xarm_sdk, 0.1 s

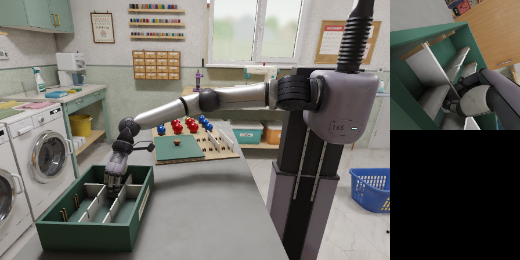R 298 -690 914, 12 -18 -98, 99 13 10, 1, tips 12 32 105, 20 46 105, 5 46 105, -9 35 51. Base. Camera 815 -370 1315, -93 -14 -34, -15 99 2
arm.set_servo_cartesian([297.8, -690.4, 914.1, 174.2, 11.3, 96.5])
arm.set_gripper_position(9)
arm.move_thumb(11.8, 32.4, 104.8)
arm.move_index(19.8, 45.7, 105.0)
arm.move_middle(5.3, 45.9, 105.5)
arm.move_ring(-8.6, 34.9, 51.1)
base.move(0.0, 0.0, 0.0)

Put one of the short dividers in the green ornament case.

arm.set_servo_cartesian([297.9, -690.3, 912.1, 174.3, 11.2, 96.5])
arm.set_gripper_position(0)
arm.move_thumb(12.5, 37.4, 103.4)
arm.move_index(19.2, 44.8, 104.7)
arm.move_middle(5.0, 44.7, 104.5)
arm.move_ring(-8.6, 34.9, 51.0)
base.move(0.1, 0.0, 0.0)
